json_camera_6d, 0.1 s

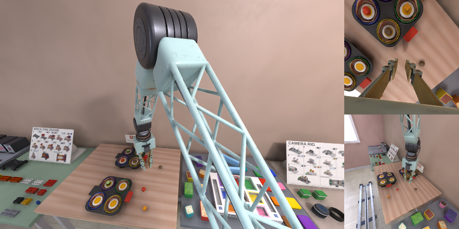R -176 355 806, -1 90 43, 88 -20 44, 29. Base. Camera 1597, 0 -90 -44
{"arm": {"position": [-0.176, 0.355, 0.806], "rotation": [-0.484, -0.383, 0.787, 0.875, -0.198, 0.442], "gripper": 0.029}, "base": [0.000, 0.000, 0.000]}

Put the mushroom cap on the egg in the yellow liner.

{"arm": {"position": [-0.132, 0.353, 0.829], "rotation": [-0.483, -0.383, 0.788, 0.876, -0.212, 0.434], "gripper": 0.029}, "base": [0.000, 0.000, 0.000]}
